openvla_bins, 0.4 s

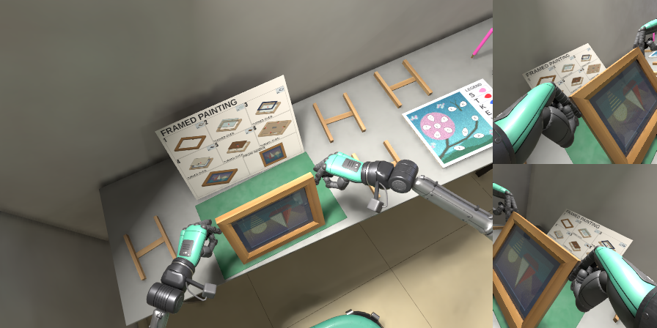R 202 51 850, -35 41 84, -76 -64 -1, 0, tips 21 44 80, 17 50 125, 6 43 74, -10 40 66, -22 39 60. L -79 189 837, 47 -1 88, 6 100 -2, 0, tips 21 -44 80, 17 -48 125, 6 -44 74, -10 -40 67, -22 -38 60. Base. Camera 1009, -15 -39 -91

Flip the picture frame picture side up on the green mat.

112 100 187 128 128 128 0 128 128 128 128 127 128 128 128 128 128 128 128 128 128 128 112 101 188 128 128 128 0 128 128 128 128 128 128 128 128 128 128 128 128 128 128 128 128 128 128
